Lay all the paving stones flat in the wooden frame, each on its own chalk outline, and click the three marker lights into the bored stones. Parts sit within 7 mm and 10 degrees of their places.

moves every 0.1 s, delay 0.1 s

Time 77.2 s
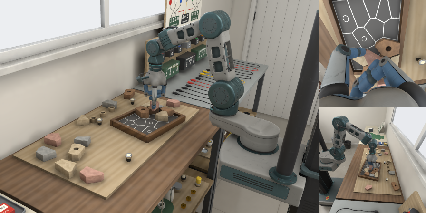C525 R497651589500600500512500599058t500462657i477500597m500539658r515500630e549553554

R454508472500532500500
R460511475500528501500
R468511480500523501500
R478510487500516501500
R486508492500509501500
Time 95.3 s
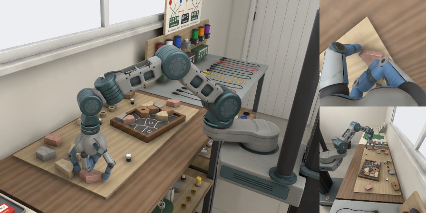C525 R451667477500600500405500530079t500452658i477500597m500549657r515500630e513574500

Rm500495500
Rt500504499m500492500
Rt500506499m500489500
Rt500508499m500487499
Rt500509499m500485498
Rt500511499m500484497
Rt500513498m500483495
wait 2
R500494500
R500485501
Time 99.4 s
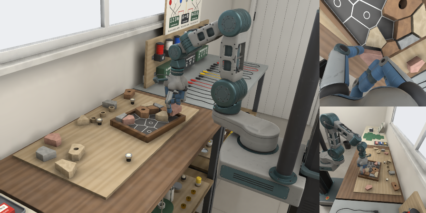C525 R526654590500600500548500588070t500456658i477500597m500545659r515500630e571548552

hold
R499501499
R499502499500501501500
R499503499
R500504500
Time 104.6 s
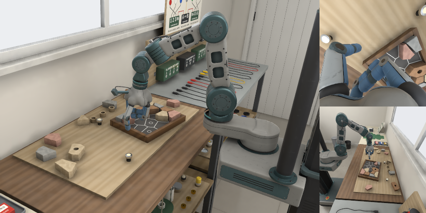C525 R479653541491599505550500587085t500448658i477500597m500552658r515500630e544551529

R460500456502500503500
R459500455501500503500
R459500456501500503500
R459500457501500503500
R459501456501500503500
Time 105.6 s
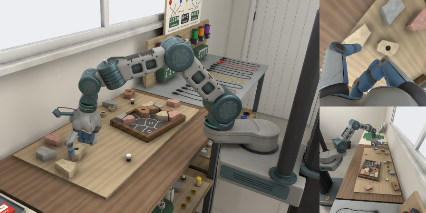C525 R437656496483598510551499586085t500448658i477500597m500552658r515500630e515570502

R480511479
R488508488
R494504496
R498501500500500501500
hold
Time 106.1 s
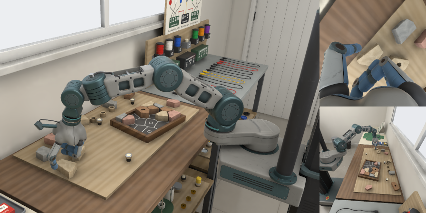C525 R427661486481598511551500586085t500448658i477500597m500552658r515500630e508582494

R500499500
R500500500
R500504500
R500508501
R500512501
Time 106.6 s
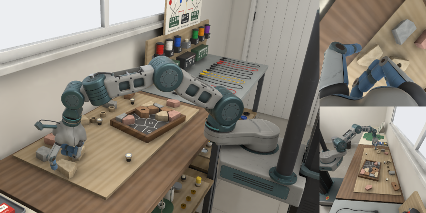C525 R427662486481597511551500586085t500448658i477500597m500552658r515500630e508582494

R500513501
R499510501500499501500
R499506501
hold
hold
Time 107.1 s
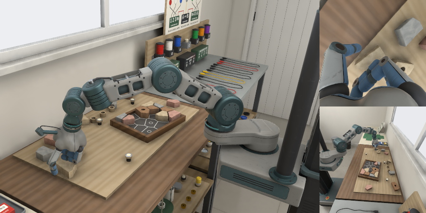C525 R427667487480597511550500587085t500448658i477500597m500552658r515500630e507583494

hold
Rt500512500m500489499
Rt500523500m500485500
Rt500521500m500486501
Rm500486500
Rm500489499
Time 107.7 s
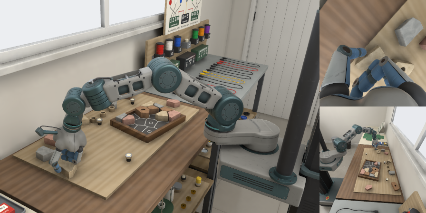C525 R427667487480597511550500587053t500468658i477500597m500539658r515500630e507583494

Rt500503499m500492499
Rt500504499m500494499
Rt500504498m500491498
Rt500505498m500489497
Rm500486497
Rt500506498m500485496
Rt500508497m500484494
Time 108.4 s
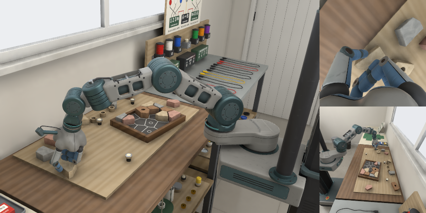C525 R427667487480597511550500587040t500470658i477500597m500529659r515500630e507583494

R501499500
R501493500
R501485501
R505476506500498500500
R512472513500494500500
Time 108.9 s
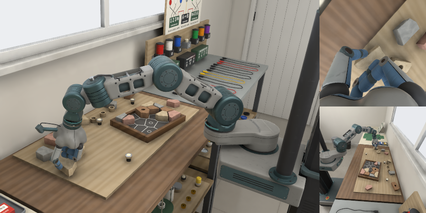C525 R427663487480597511550500587040t500470658i477500597m500528659r515500630e508582494

R524472525500487500500
R534476536500482500500
R541483543500478499500
R544490546500477499500e538467545
R545496546500476499500
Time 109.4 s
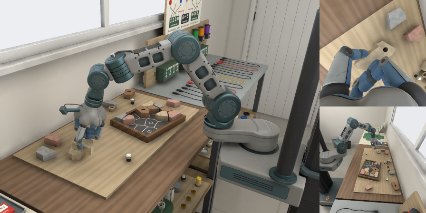C525 R445651505477597505518500598040t500470658i477500597m500528659r515500630e526559513

R545498547500476499500
R545499546500476499500
R544500546500476499500
R544500547500476499500
R544499547500476499500
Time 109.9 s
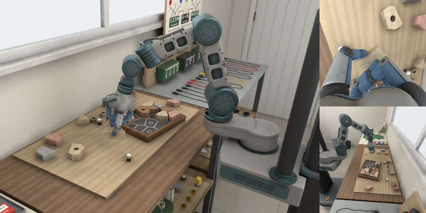C525 R469651530477597495475499597040t500470658i477500597m500528659r515500630e546551533

R544499547500476499500
R544500547500476499500
R543500547500476498500
R543501546500476498500
R543502546500476499500
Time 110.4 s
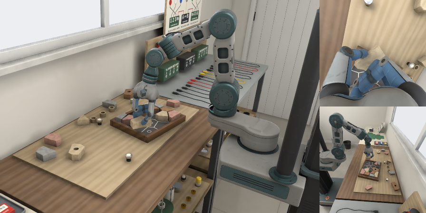C525 R492651554482597486435499576040t500470658i477500597m500528659r515500630e562549548

R542504546500477500500
R537505540500480499500
R530505532500483499500
R520504521500488499500
R513503513500493500500
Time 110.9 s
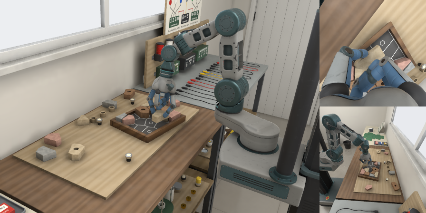C525 R509653572488597481414500552040t500470658i477500597m500528659r515500630e569549557

R506502506
hold
R500499500501500499500
hold
hold
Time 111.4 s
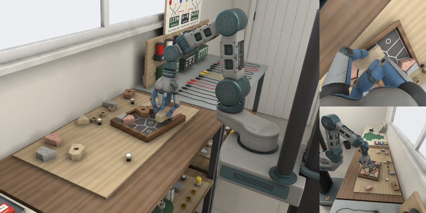C525 R512654574489598481412500548040t500470658i477500597m500528659r515500630e570549559

hold
R499500500
R498502499
R498504500
R500504500
R501504500
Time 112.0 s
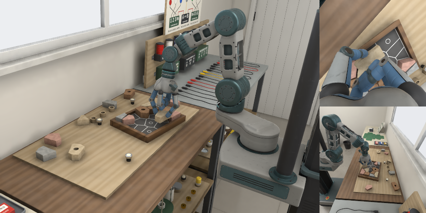C525 R511655574489598481412500548040t500470658i477500597m500528659r515500630e569549559

R500505500
R500505500
R500505500
R501504500
R500504500
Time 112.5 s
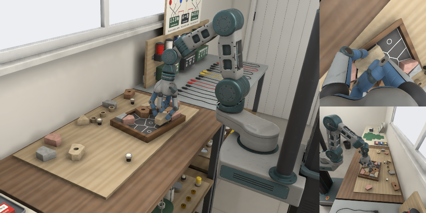C525 R511658574489598481412500548040t500470658i477500597m500528659r515500630e568550560

R500505500
R500505500
R500504500
R500504500
R500505500
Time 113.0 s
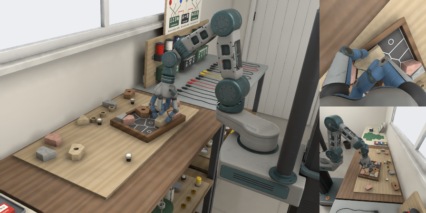C525 R511661574489598481412500548040t500470658i477500597m500528659r515500630e566550561

R500505500
hold
hold
hold
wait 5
Rt500481499m500514500
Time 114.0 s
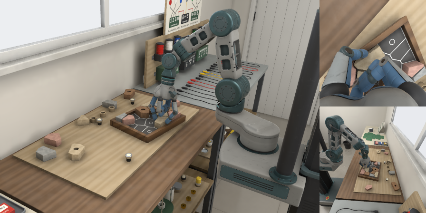C525 R511663574489598481412500548040t500470658i477500597m500529659r515500630e565551562

Rt500477499
Rt500477498m500514500
Rt500482499m500515500
Rt500495500m500514499
Rt500501501m500510499
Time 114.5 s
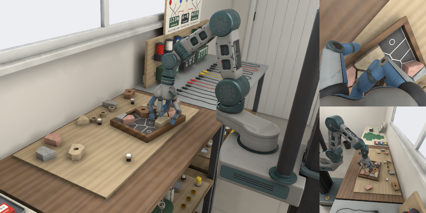C525 R511663574489598481412500548088t500441656i477500597m500549658r515500630e565551562

Rt500505501
hold
hold
hold
R500494500
R499487499
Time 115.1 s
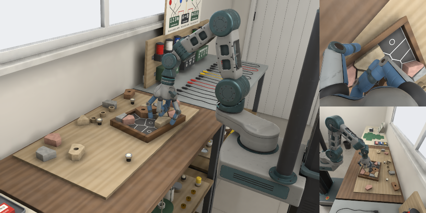C525 R511663574489598481412500548089t500446657i477500597m500553657r515500630e565551562

R495482495500502500500
R487481490500505500500
R475485480500510499500
R464490471501514499500
R456494466501517499500
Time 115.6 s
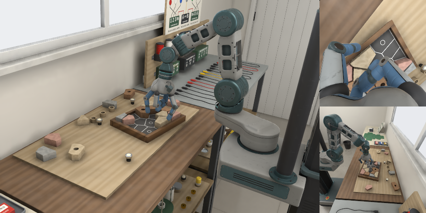C525 R506654570488598482416500555088t500446657i477500597m500553657r515500630e566549557

R454498463501519499500
R454500463501519499500
R454500462501519499500
R453499463501519499500
R453499463501519499500
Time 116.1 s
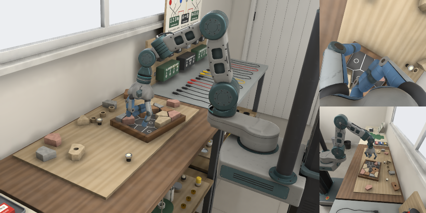C525 R482653551486598488439501579089t500446657i477500597m500554657r515500630e550551546

R453499462501519499500
R453500462501519500500
R453501463501519500500
R453502463501519499500
R453505463500519499500
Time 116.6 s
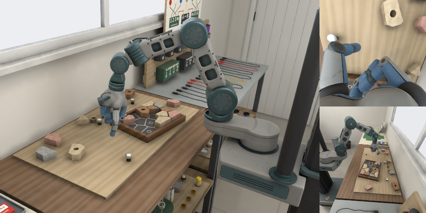C525 R454653529486599495474501597089t500446657i477500597m500554657r515500630e526559529

R454509464500518499500
R460511469500516499500
R467512475500513500500
R478510483500509501500
R487508490501505501500
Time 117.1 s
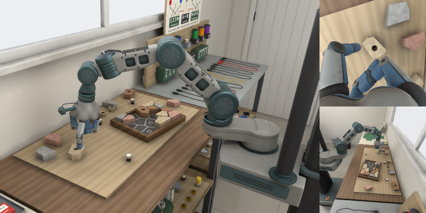C525 R434657514488599499501501600089t500446657i477500597m500554657r515500630e511572519

R493504496
R498501499500501500500
hold
hold
R499505500
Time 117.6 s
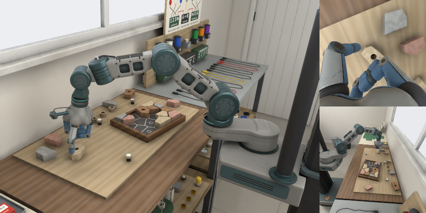C525 R431660511488599500507501600089t500446657i477500597m500554657r515500630e508576516

R499510501
R499514502500501501500
R499514501
R500511500
R500507500
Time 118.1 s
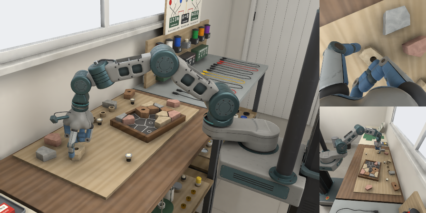C525 R430665511487599500507501600089t500446657i477500597m500554657r515500630e507578516

R500503500
R500501501
hold
hold
Rt500511500m500490500
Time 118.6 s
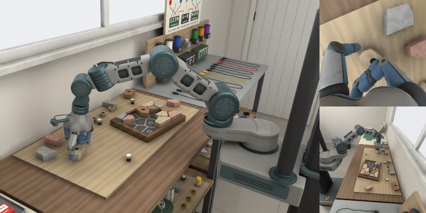C525 R430667512487599500507501600089t500446657i477500597m500554657r515500630e507579516

hold
Rm500491500
Rt500504500
Rt500505500m500494500
Rt500506500m500491499
Rt500507499m500488498
Rt500508498m500486497
Rt500509498m500483496
Rt500509497m500481495
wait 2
R500492500
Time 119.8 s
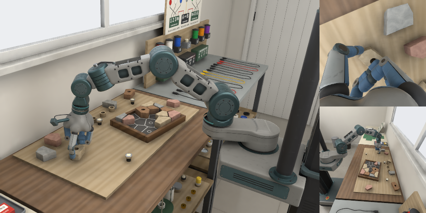C525 R430667512487599500507501600070t500456658i477500597m500545658r515500630e507579516

R501484500
R505476505
R512472511500501499500
R522473522
R531477530500502500500
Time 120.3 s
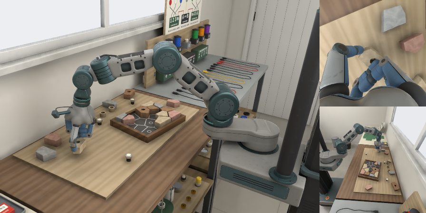C525 R433657515487599501508500600070t500456658i477500597m500544658r515500630e512571519

R538483536
R541489538500502500500
R541495539500502499500
R541498539500502499500
R541500539500502499500
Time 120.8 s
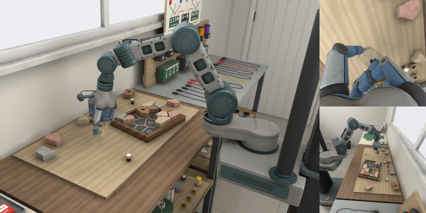C525 R454651534487599501511501599070t500455658i477500597m500544658r515500630e530557530

R541500539500502499500e530488522
R540500539500502499500
R540500540
R541500538500502499500
R541500538
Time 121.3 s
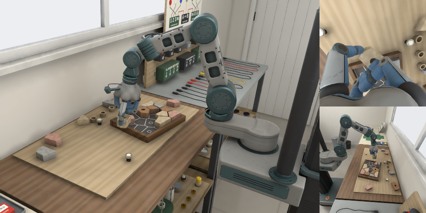C525 R473651553487599501514501599070t500456657i477500597m500544658r515500630e544552539

R541502539500502499500
R540504539500502500500
R535505533500502500500
R528505527
R519504518500501499500
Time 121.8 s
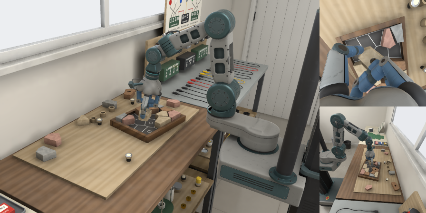C525 R494653572487599502517501598070t500456657i477500597m500544658r515500630e558549546

R511503511
R505501505
hold
hold
hold
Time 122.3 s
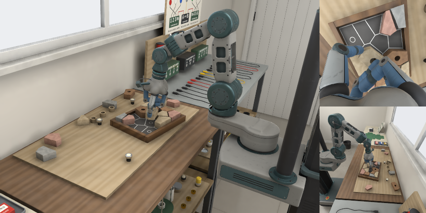C525 R500654578488599502518501598070t500456657i477500597m500544658r515500630e560549548

R500500499
R501501499501501500500
R501503499501502500500
R501504499
R500504500
R500504500
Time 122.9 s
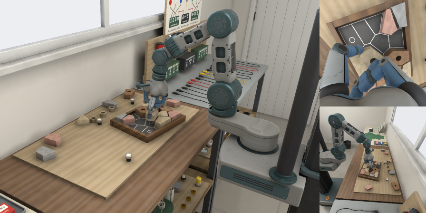C525 R500656578488599503520500598070t500456657i477500597m500544658r515500630e560549548

R500504500
R500505500
R500505500
R500504500500500501500
R500504500
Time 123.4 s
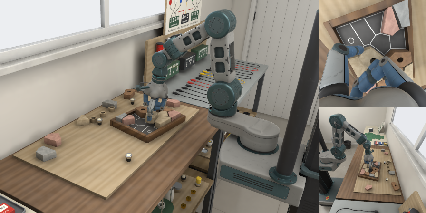C525 R500659578487599503520500598070t500456657i477500597m500544658r515500630e558550549

R501504500
R500505500
R500505500
R500504500
R501504500
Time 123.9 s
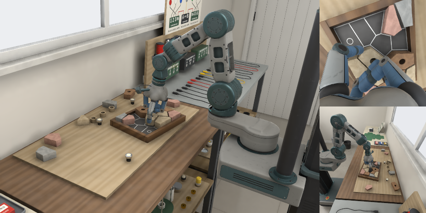C525 R500662578487599503520500598070t500456657i477500597m500544658r515500630e557550550

R501503500
hold
R500500500
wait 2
Rt500489500m500511500
Rt500484499m500517499
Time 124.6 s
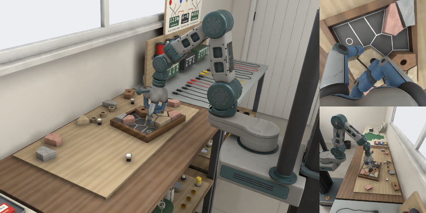C525 R500663578487599503520500598070t500455657i477500597m500545658r515500630e556550550

Rt500480498m500518499
Rt500496500m500507500
Rt500506501m500496500
Rt500510501m500492500
hold
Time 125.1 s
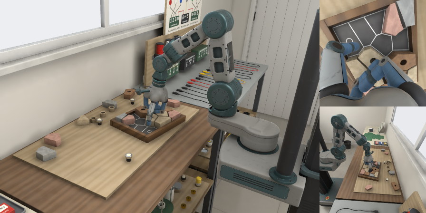C525 R500663578487599503520500598094t500444657i477500597m500557658r515500630e556550550

Rt500503500m500496500
hold
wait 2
R500494500
R499487499
R494482496
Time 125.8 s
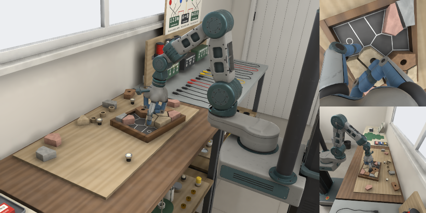C525 R500661578487599503520500598084t500448657i477500597m500552657r515500630e558550549

R488481491500501501500
R476484482501502503500
R466489473501503505500
R458495468501504505500
R455499466501504505500
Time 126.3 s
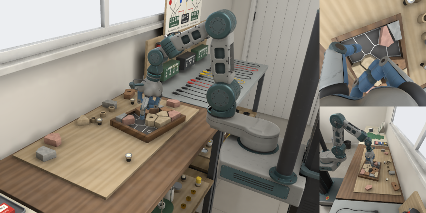C525 R489653569482598504523500597084t500448657i477500597m500552657r515500630e554550542

R455500466502504506500
R455500466502504507500
R455499466502504507500
R455500466502504506500
R455500465502505506500
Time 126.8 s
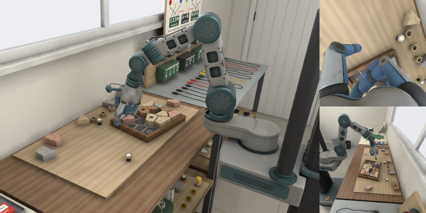C525 R466653553473596508530500595084t500448657i477500597m500552657r515500630e543552535

R455500465502505506500
R455500466502504506500
R455500466502504507500
R455500466502504507500
R455500465503504506500
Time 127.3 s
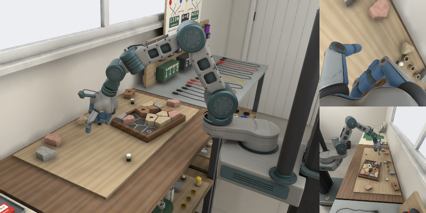C525 R442653535465593514538500592084t500448657i477500597m500552657r515500630e528558523

R455501466503504506500
R455503466503504506500
R455506466503504507500
R456509467503504506500
R461511471503503505500
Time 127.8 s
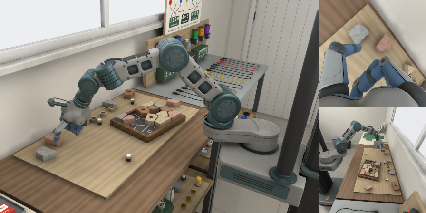C525 R418654517457588521545500589084t500448657i477500597m500552657r515500630e512572508

R468512477502502505500
R478511485502502504500
R487508492
R493504497
hold
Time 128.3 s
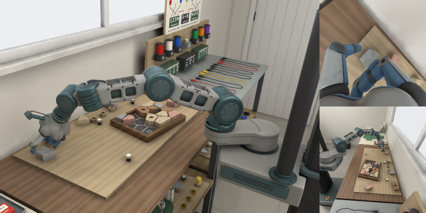C525 R403660505453584526549500587084t500448657i477500597m500552657r515500630e502593496

R500500501500500501500
hold
hold
R499504501500501500500
R499509501501502500500
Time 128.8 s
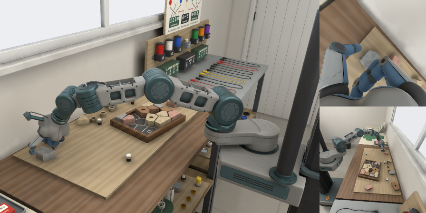C525 R402660505452584526549501587084t500448657i477500597m500552657r515500630e502594496

R500513500
R500513500
R500511501
R500507500
R500503499
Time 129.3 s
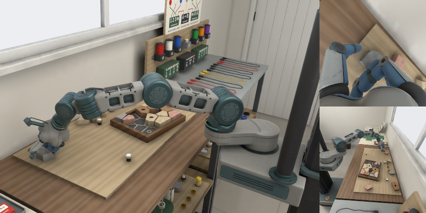C525 R402666506453584528551500586084t500448657i477500597m500552657r515500630e501597495

R500501500
hold
hold
Rt500512500m500489500
Rt500523500m500486501
